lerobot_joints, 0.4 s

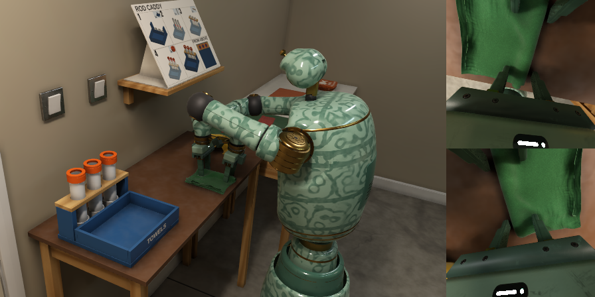R joints 91 11 -89 84 -128 108 36, 490 -4 17, -12 2 -99, -3 100 2, 47. L joints 119 2 -119 115 106 -73 133, 383 -9 19, 14 2 -99, 3 -100 -2, 46. Torso joints 243. Base. Camera -171 1324 805, 37 -83 -42, -90 -43 7
{"right_j1.pos": 91.2, "right_j2.pos": 11.2, "right_j3.pos": -89.2, "right_j4.pos": 83.6, "right_j5.pos": -128.0, "right_j6.pos": 107.5, "right_j7.pos": 36.3, "right_grip.pos": 43, "left_j1.pos": 118.7, "left_j2.pos": 2.3, "left_j3.pos": -119.0, "left_j4.pos": 115.3, "left_j5.pos": 106.1, "left_j6.pos": -72.6, "left_j7.pos": 133.3, "left_grip.pos": 42, "t1.pos": 242.8, "forward.pos": 0.0, "left.pos": 0.0, "turn_left.pos": 0.0}

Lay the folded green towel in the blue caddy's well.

{"right_j1.pos": 90.5, "right_j2.pos": 11.1, "right_j3.pos": -89.4, "right_j4.pos": 83.0, "right_j5.pos": -128.2, "right_j6.pos": 106.8, "right_j7.pos": 36.2, "right_grip.pos": 43, "left_j1.pos": 117.7, "left_j2.pos": 2.1, "left_j3.pos": -119.6, "left_j4.pos": 114.7, "left_j5.pos": 104.9, "left_j6.pos": -72.1, "left_j7.pos": 133.2, "left_grip.pos": 42, "t1.pos": 242.5, "forward.pos": -0.1, "left.pos": 0.0, "turn_left.pos": 0.0}
